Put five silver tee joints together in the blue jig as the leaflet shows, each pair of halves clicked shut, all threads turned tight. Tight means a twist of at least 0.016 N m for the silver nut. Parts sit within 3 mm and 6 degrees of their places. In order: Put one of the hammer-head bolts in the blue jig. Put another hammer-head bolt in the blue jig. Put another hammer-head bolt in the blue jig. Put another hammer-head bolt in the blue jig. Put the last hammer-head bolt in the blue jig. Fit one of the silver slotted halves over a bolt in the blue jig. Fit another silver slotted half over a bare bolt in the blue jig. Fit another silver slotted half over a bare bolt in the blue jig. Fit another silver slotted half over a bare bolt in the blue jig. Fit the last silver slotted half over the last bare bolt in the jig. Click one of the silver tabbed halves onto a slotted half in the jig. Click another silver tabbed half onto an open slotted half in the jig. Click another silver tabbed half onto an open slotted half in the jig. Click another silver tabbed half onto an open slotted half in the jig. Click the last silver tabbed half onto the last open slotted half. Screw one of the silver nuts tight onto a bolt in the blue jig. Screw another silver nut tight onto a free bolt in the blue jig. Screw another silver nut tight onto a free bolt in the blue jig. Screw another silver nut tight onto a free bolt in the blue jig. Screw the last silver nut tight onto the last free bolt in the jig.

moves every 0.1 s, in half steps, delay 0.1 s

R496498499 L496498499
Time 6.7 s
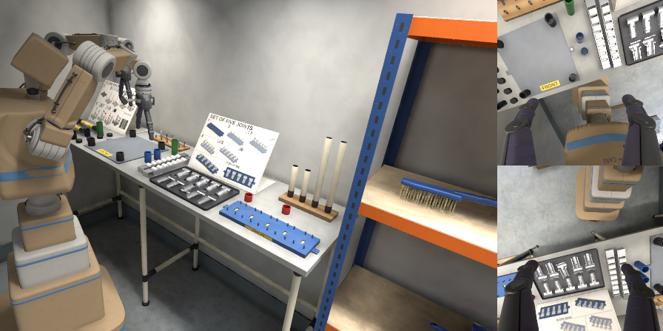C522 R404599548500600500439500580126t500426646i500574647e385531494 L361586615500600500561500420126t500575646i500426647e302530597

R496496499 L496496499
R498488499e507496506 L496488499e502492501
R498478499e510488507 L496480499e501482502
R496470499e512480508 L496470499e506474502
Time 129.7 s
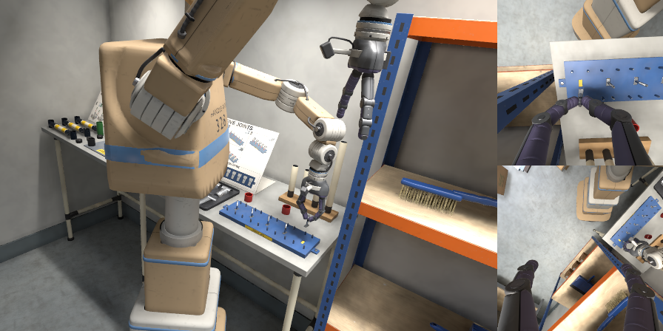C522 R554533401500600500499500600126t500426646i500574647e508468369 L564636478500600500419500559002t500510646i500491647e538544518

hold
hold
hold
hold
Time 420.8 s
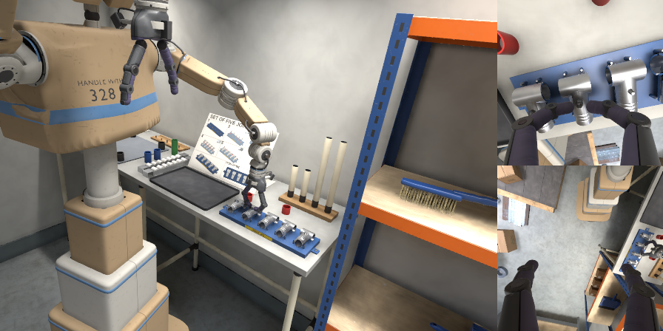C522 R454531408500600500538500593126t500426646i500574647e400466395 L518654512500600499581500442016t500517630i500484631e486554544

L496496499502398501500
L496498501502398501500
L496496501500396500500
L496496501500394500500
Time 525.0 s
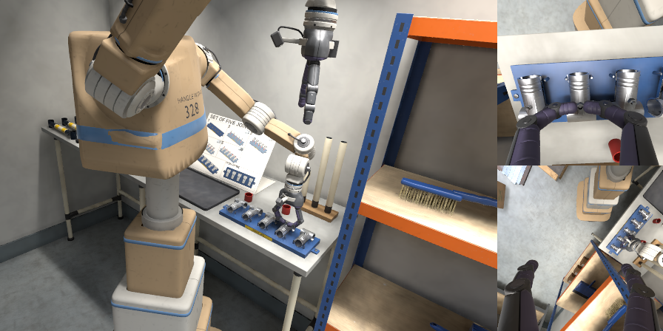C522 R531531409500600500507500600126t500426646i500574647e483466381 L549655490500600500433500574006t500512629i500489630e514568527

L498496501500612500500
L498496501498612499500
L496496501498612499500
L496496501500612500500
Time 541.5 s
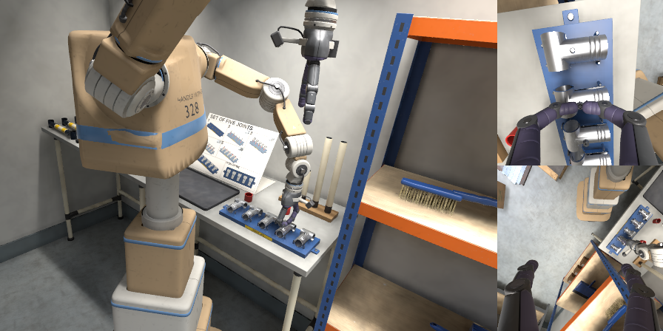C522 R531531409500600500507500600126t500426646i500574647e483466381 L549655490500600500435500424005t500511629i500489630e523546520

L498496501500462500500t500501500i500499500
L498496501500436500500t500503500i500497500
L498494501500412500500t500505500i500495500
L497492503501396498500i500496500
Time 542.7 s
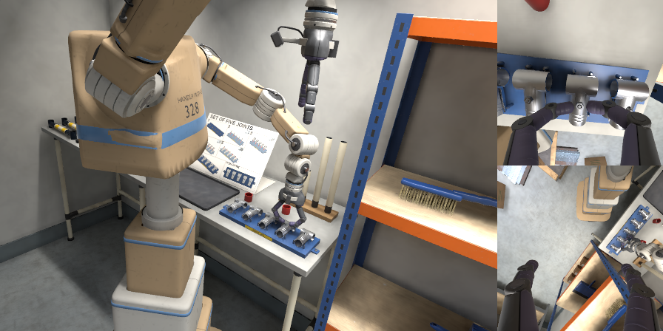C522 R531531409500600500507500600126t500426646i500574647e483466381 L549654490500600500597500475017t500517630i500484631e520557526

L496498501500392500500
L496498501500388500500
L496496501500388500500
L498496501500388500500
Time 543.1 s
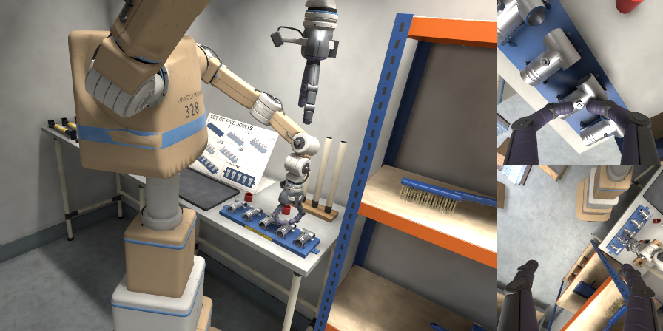C522 R531531409500600500507500600126t500426646i500574647e483466381 L549654490500600500584500554017t500517630i500484631e518561527

L498498501502388501500
L496498499502390501500
L496496499500390500500
L496496501501390498500
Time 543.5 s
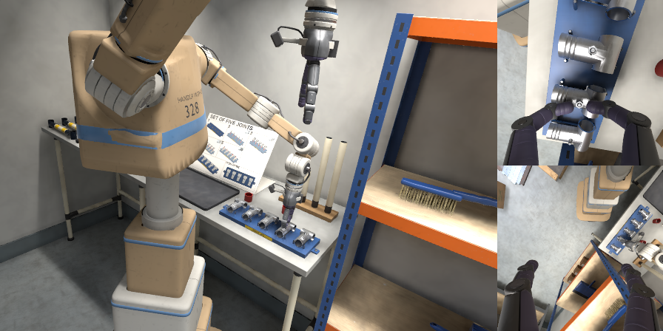C522 R531531409500600500507500600126t500426646i500574647e483466381 L549654490500600500516500599017t500517630i500484631e516564526

L498496501501388498500
L496498501500388500500
L496500501500388500500
L498500499500390500500
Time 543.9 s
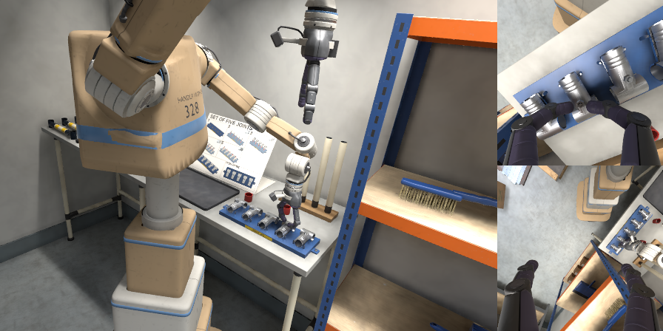C522 R531531409500600500507500600126t500426646i500574647e483466381 L549654490500600500437500578017t500517630i500484631e513568526

L498500499500390500500
L496500501500398500500
L495498503501436498500
L498498501501476498500
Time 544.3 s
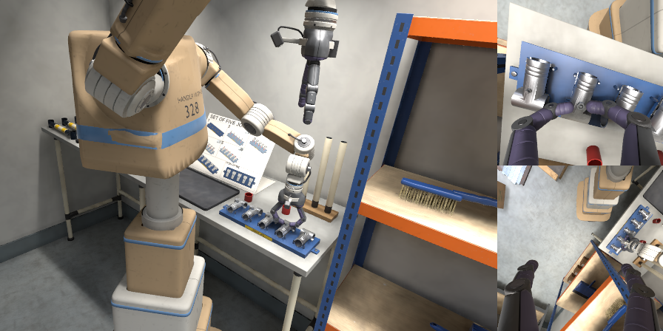C522 R531531409500600500507500600126t500426646i500574647e483466381 L549655490500600500401500512017t500517630i500484630e511571526

hold
hold
L496496501500506500500t500495500i500505500
L498496501500514500500
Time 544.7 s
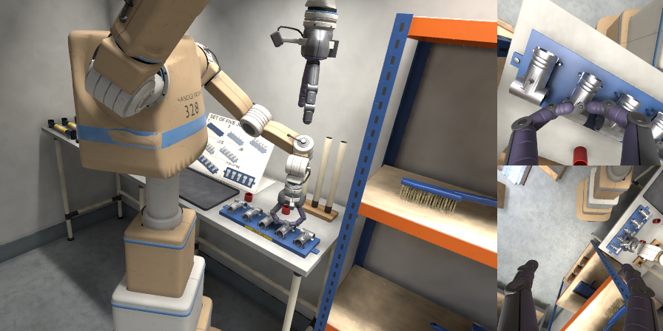C522 R531531409500600500507500600126t500426646i500574647e483466381 L549655490500600500400500509016t500517630i500484630e511571526

L498496499500536500500
L498496499500564500500t500497500i500505500
L496496501500588500500t500501500i500501500
L495496503500604500500t500499499i500503498
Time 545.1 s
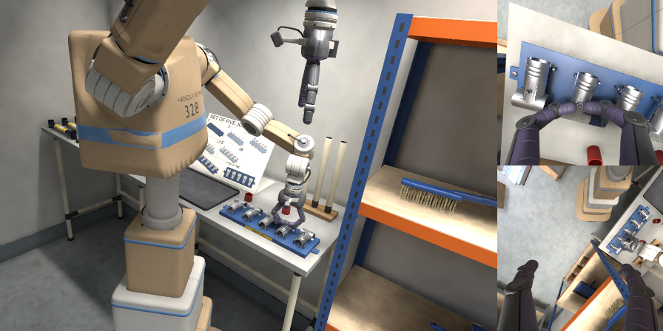C522 R531531409500600500507500600126t500426646i500574647e483466381 L549655490500600500410500543007t500512630i500488631e512569526

L497496503498610499500t500497497i500506496
L498496501498612499500t500496497i500507496
L498496501500610500500
L496496501500612500500t500495498i500507497
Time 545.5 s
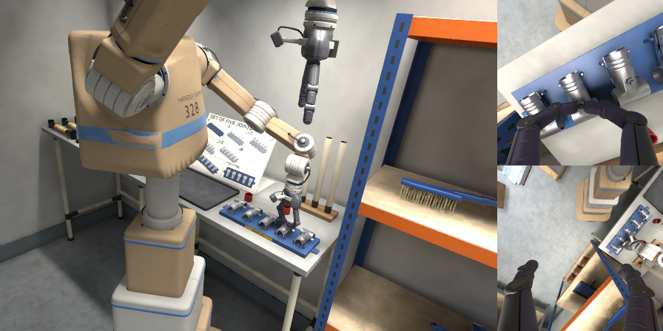C522 R531531409500600500507500600126t500426646i500574647e483466381 L549655490500600500469500595005t500512629i500490630e514566527

L496496501500612500500
L498496501500612500500
L498498501500612500500
L498498501500610500500
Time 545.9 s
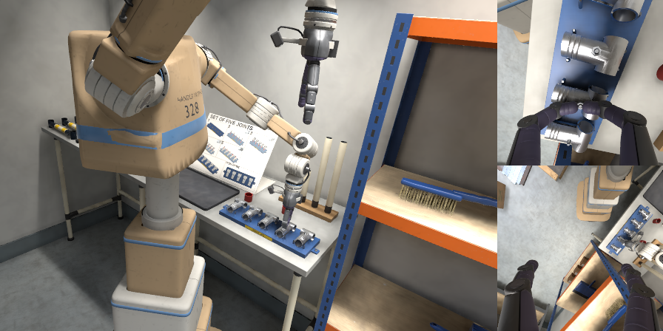C522 R531531409500600500507500600126t500426646i500574647e483466381 L549655490500600500551500586005t500511629i500490630e517563526

L498498501500610500500
L498496501500612500500
L497496503500610500500
L498498501500610500500
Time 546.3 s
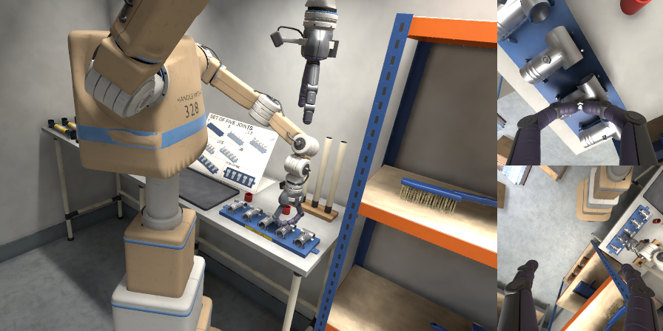C522 R531531409500600500507500600126t500426646i500574647e483466381 L549655490500600500598500521005t500511629i500490630e518559525

L498498501500612500500
L498498501498610499500
L497498503498612499500
L497496503500612500500
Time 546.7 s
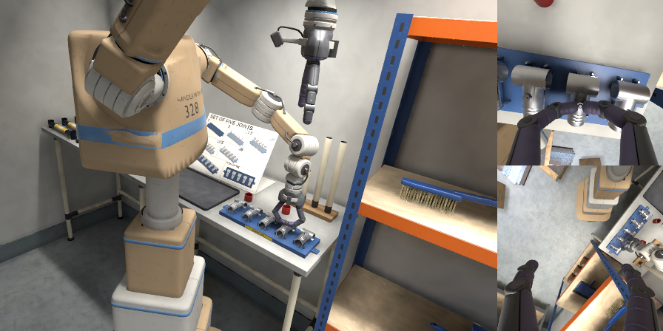C522 R531531409500600500507500600126t500426646i500574647e483466381 L549655490500600500580500441005t500511629i500490630e520555525

L498498501500610500500
L498498501500610500500i500508495
L498496501500612500500
L498498501500612500500
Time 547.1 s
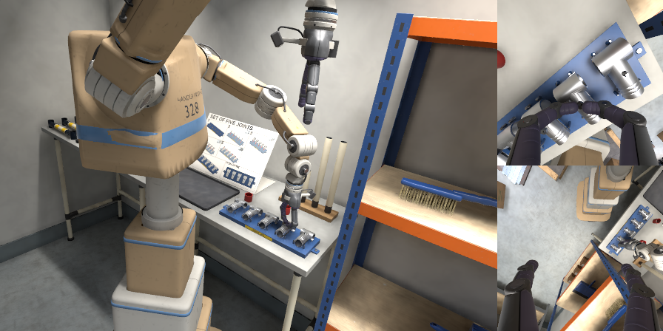C522 R531531409500600500507500600126t500426646i500574647e483466381 L549655490500600500511500401005t500511629i500490630e522551523

L498498501500612500500
L498496501498604499500
L498496501498566499500
L497498503500524500500
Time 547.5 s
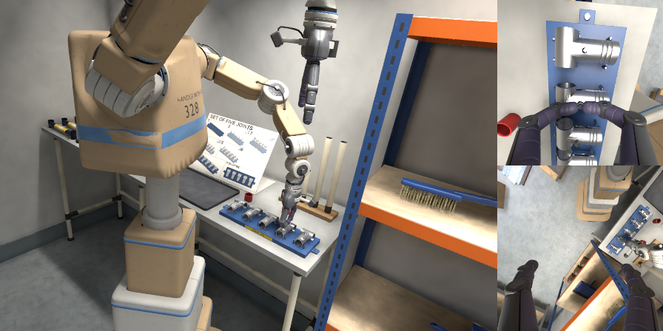C522 R531531409500600500507500600126t500426646i500574647e483466381 L549655490500600500438500421005t500511629i500490630e523546521

hold
hold
L498498501500494500500t500497498i500506497
L498498501500486500500t500499499i500502499
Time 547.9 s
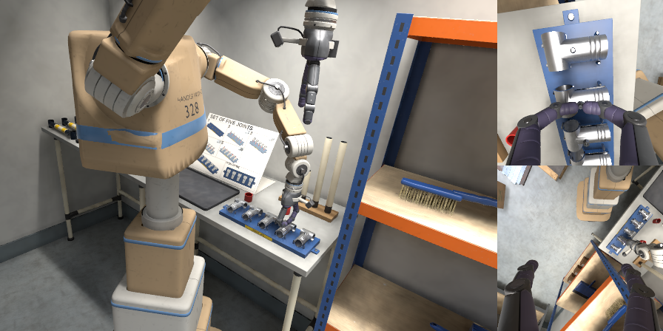C522 R531531409500600500507500600126t500426646i500574647e483466381 L549655490500600500435500424005t500511629i500490630e523547521

L498496501500462500500t500501500i500499500
L498494501500436500500t500503500i500496500
L498494501500412500500t500505500i500495500
L496494501500396500500
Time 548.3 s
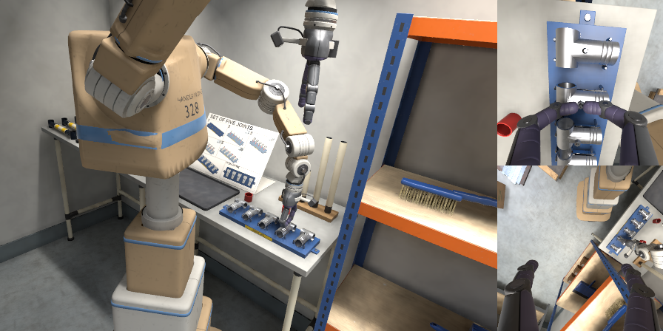C522 R531531409500600500507500600126t500426646i500574647e483466381 L549654490500600500466500406008t500513629i500488630e522549522

L496496501500390500500i500497500
L496498501500390500500i500498501
L496498501500388500500i500498501
L496496501502388501500t500500501
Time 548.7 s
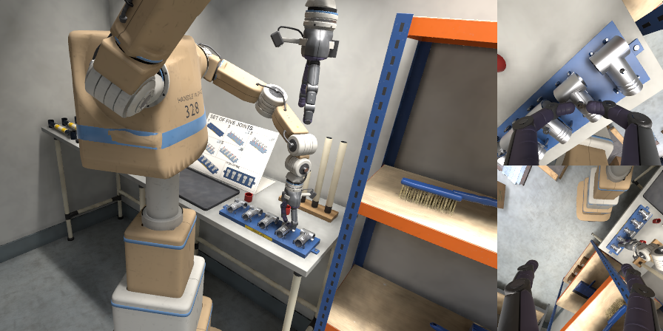C522 R531531409500600500507500600126t500426646i500574647e483466381 L549654490500600500546500411015t500517629i500485630e521553525

L498496501502390501500
L496498501500392500500
L498498501500388500500
L498496501500388500500
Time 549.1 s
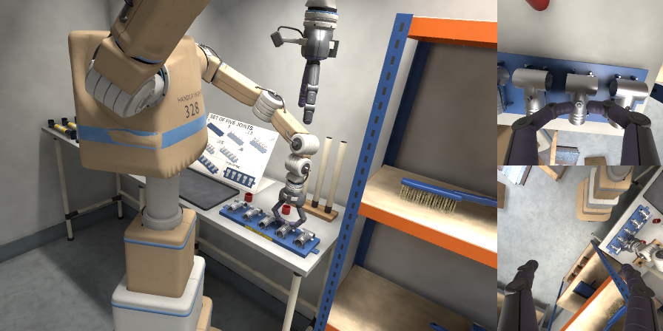C522 R531531409500600500507500600126t500426646i500574647e483466381 L549654490500600499597500474016t500517630i500484631e519558526

L496496501502390501500
L496498501502390501500
L496498501501390498500
L496498501501388498500
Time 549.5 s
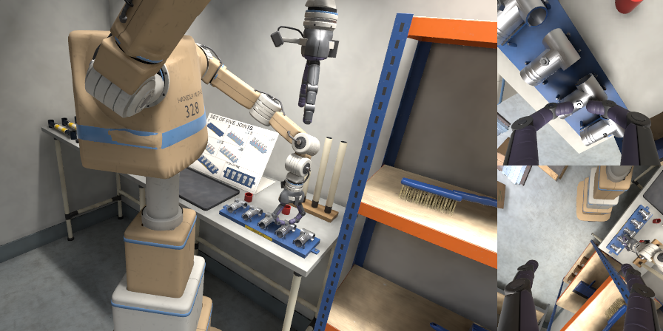C522 R531531409500600500507500600126t500426646i500574647e483466381 L549654490500600500584500555016t500517630i500484631e517562527

L498496499500390500500
L496496501500390500500
L496498501500390500500
L498498501500386500500
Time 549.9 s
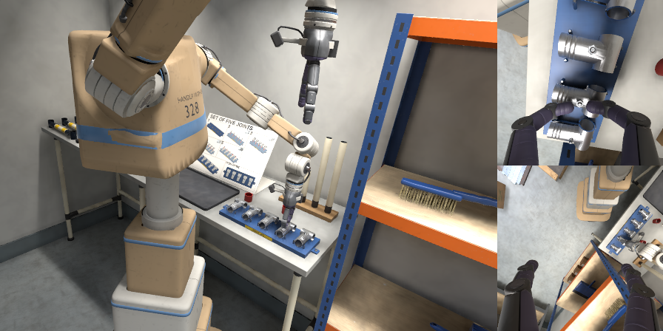C522 R531531409500600500507500600126t500426646i500574647e483466381 L549654490500600500516500599016t500517630i500484631e515565527

L496496501500390500500
L496496501500388500500
L496498499500388500500
L496500499500392500500
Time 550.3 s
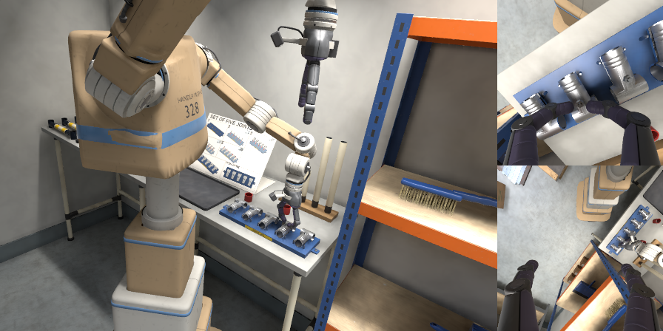C522 R531531409500600500507500600126t500426646i500574647e483466381 L549654490500600500437500577016t500517630i500484631e513569527

L498500499500390500500
L498502501502396501500
L498500501502434501500
hold
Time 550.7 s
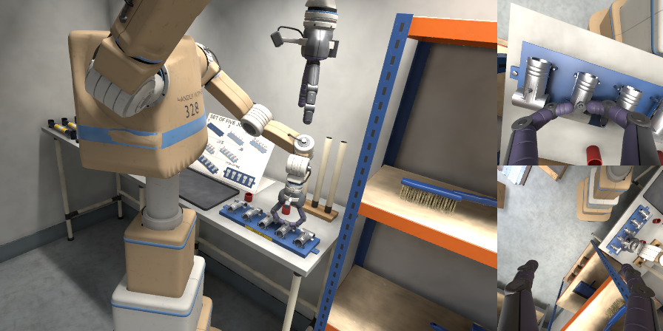C522 R531531409500600500507500600126t500426646i500574647e483466381 L549655490499600500401499512016t500517630i500484630e511571526

hold
hold
L496496501499506498500t500495500i500505500
L496496501499514498500
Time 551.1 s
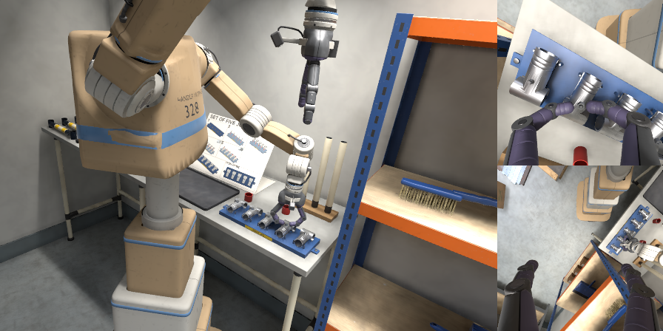C522 R531531409500600500507500600126t500426646i500574647e483466381 L549655490500600500400500509016t500517630i500484631e510572526

L496498501500536500500t500495500i500505500
L498496501500564500500t500496500i500505500
L498496501500588500500t500501499i500501499
L498496501500604500500t500500498i500504497
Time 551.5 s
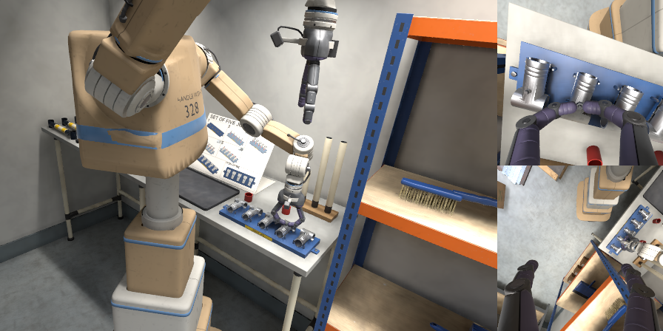C522 R531531409500600500507500600126t500426646i500574647e483466381 L549655490500600500410500543006t500511631i500488631e512570526

L498498501500610500500t500498497i500507496
L498496501500612500500t500496497i500507496
L497496503500610500500t500497499i500504499e518476497
L497496503500612500500i500503499
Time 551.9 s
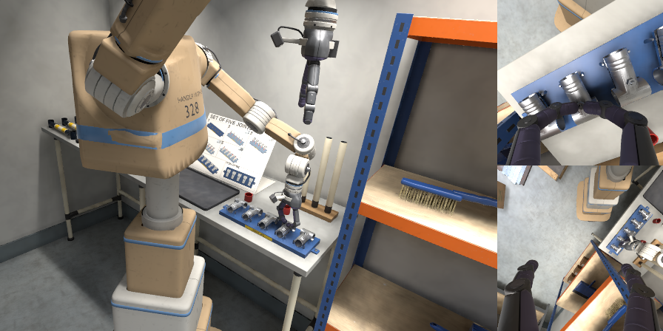C522 R531531409500600500507500600126t500426646i500574647e483466381 L549655490500600500470500595005t500512629i500490629e515566526

L497496503500610500500
L498498501500610500500
L498498501500610500500
L496498501499610502500
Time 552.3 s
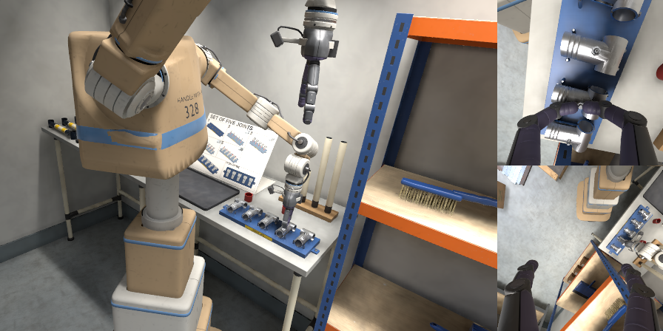C522 R531531409500600500507500600126t500426646i500574647e483466381 L549655490501600500551500586005t500511629i500490630e517562526

L498498501500610500500
L498498501500610500500
L498498501500612500500
L498496501500610500500
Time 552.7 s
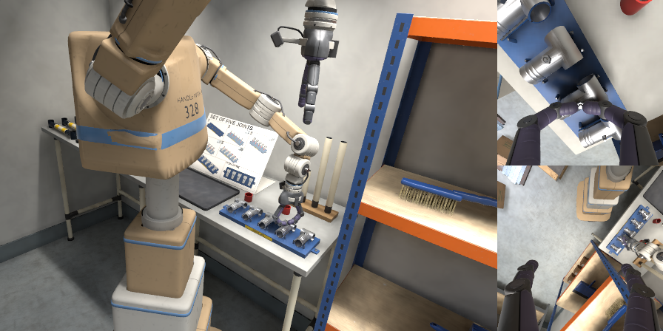C522 R531531409500600500507500600126t500426646i500574647e483466381 L549655490500600500598500520005t500511629i500490630e519559525

L498496501498610499500
L498498501498610499500
L497498503500610500500t500497499i500505498
L498498501500612500500i500506497
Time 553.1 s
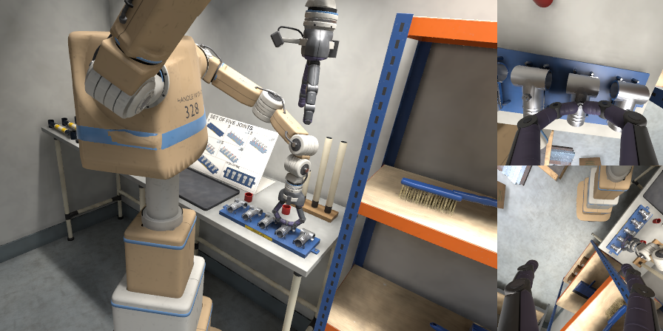C522 R531531409500600500507500600126t500426646i500574647e483466381 L549655490500600500581500441005t500511629i500490630e521555525

L498498501500612500500t500496499i500507497
L498498501500612500500t500496498
L498498501500610500500
L498498501500610500500
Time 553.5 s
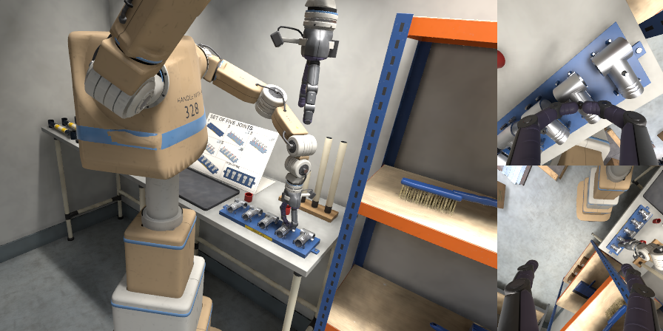C522 R531531409500600500507500600126t500426646i500574647e483466381 L549655490500600500510500401005t500511629i500490630e522550523

L497498503500610500500
L497498503500606500500
L498498501498566499500
hold
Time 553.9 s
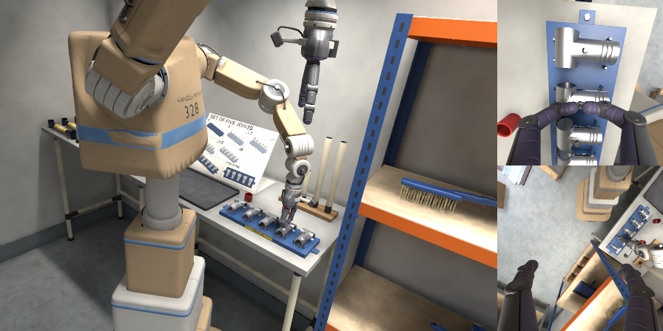C522 R531531409500600500507500600126t500426646i500574647e483466381 L549655490500600500438500421005t500511629i500490630e523546521

L498498501500504500500
hold
hold
L498498501500526500500t500495497i500509495
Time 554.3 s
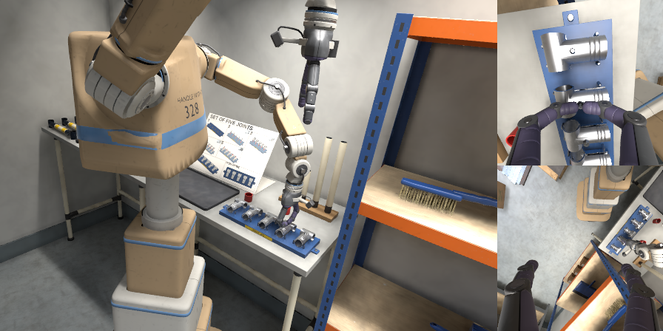C522 R531531409500600500507500600126t500426646i500574647e483466381 L549655490500600500435500424005t500511629i500490630e523546520

L498498501500550500500t500494497i500510494
L498498501500538500500
hold
hold
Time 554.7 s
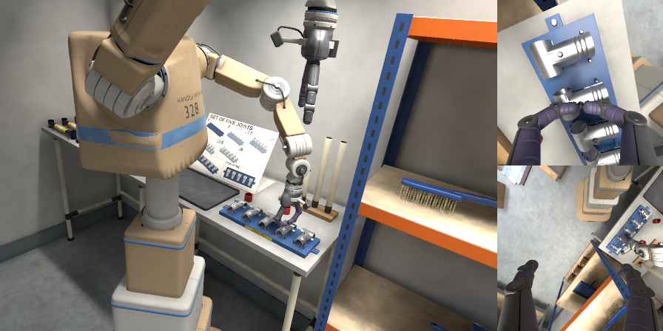C522 R531531409500600500507500600126t500426646i500574647e483466381 L549655490500600500418500442005t500512630i500490630e523544519

Lt500495497i500508496
Lt500498499i500503499
Lt500501500i500499500
Lt500503500i500497500
